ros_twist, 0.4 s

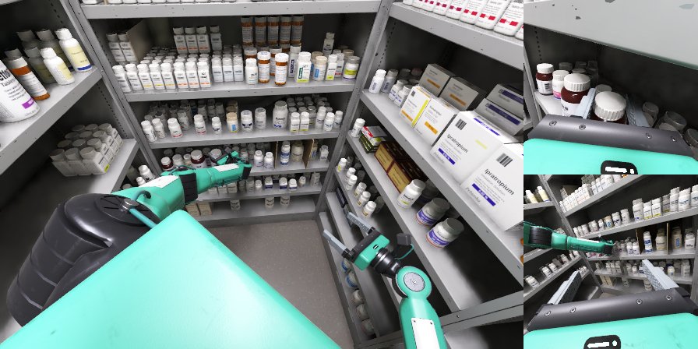R 514 77 242, 23 97 -7, 96 -24 -15, 110. L 594 751 114, 9 99 -7, 100 -9 0, 52. Camera 114 48 810, 53 44 -73, 64 -77 0

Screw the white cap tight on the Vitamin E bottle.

right_twist: {linear: {x: 0.001, y: 0.001, z: 0.000}, angular: {x: 0.00, y: 0.00, z: 0.00}}
right_gripper: {position: 0.110}
left_twist: {linear: {x: 0.001, y: 0.000, z: -0.001}, angular: {x: -0.02, y: 0.00, z: -1.00}}
left_gripper: {position: 0.041}
